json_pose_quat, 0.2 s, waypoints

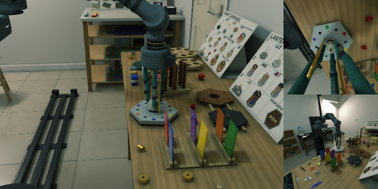R 705 -103 888, 0 0 -100, 92 40 0, 35. Base. Camera 564 -1033 1360, 9 90 -43, 100 -10 0
{"arm": {"position": [0.705, -0.103, 0.888], "rotation": [0.002, 0.548, 0.837, -0.002], "gripper": 0.035}, "base": [0.000, 0.000, 0.000]}

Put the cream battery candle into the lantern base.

{"arm": {"position": [0.705, -0.103, 0.880], "gripper": 0.026}}
